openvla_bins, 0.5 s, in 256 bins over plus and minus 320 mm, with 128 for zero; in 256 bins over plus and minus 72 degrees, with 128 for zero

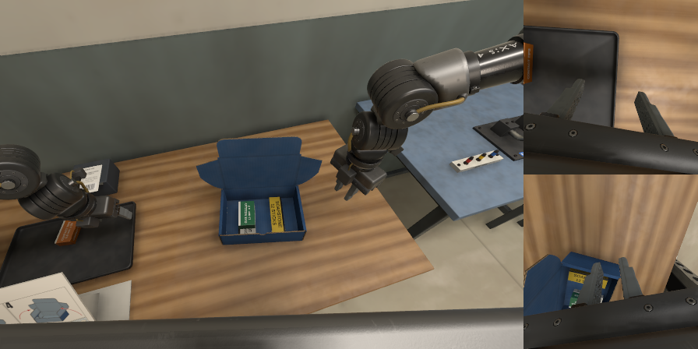R 214 43 582, 0 59 80, 55 67 -50, 24. L -430 121 647, -2 37 93, 100 -8 6, 73. Base. Head -2 53. Camera 695, 0 -60 -80

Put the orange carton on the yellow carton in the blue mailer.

128 128 128 128 128 128 57 74 133 127 128 127 127 170 128 128 128 128 128
